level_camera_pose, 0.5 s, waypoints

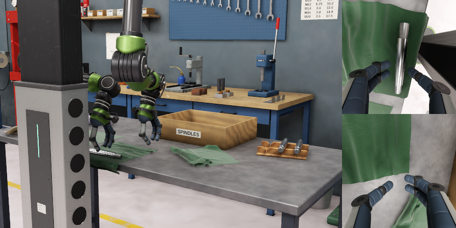R -77 398 1686, 14 97 19, 58 -23 78, 24, tips 0 -21 145, 12 20 147, -12 20 146. L -267 414 1640, 5 100 8, -55 10 -83, 36, tips 0 27 145, 12 -25 146, -12 -26 147. Base. Camera 458, 0 17 99, 100 0 0
R481599671514597519558477578024t500500500i500500500m500500500 L433604660505600508445510417036t500500500i500500500m500500500 B500500500

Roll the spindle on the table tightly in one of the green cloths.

R468602688511598515559481579024t500500501i500501500 L433607659502600504444504417036m500499500
